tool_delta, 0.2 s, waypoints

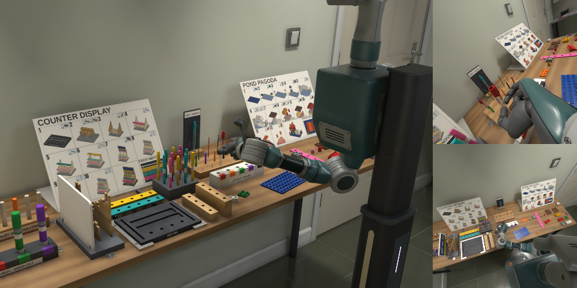R 38 652 1591, -76 45 47, 52 -1 86, 1, tips 18 35 106, 19 56 108, 7 45 64, -10 42 57, -21 42 52. Base. Camera 785, 1 37 93, 100 -4 0

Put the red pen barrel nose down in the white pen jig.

R492491506501500500499t500504498i500496497m500500499r500500500l500500499 B500500500
